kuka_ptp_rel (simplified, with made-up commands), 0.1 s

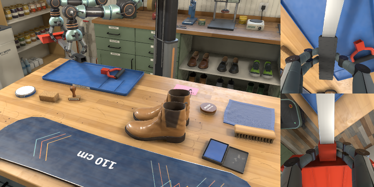R joints 49 -8 49 -7 -96 4, 655 -169 1046, 2 -2 -100, 100 1 2, 31, tips 0 -24 144, 12 24 146, -12 24 146. L joints 49 -8 48 -13 -97 11, 651 198 1047, 0 14 -99, -99 -12 -2, 29, tips 0 23 144, 12 -23 146, -12 -23 146. Torso joints 908. Base. Camera 1012 1444 1550, -45 -73 -51, -85 53 0

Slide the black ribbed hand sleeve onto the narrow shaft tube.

R: GRIP(16.5)
L: PTP_REL {A1 -0.19, A2 0.73, A3 0.51, A4 2.49, A5 0.21, A6 -1.68}
L: GRIP(14.6)
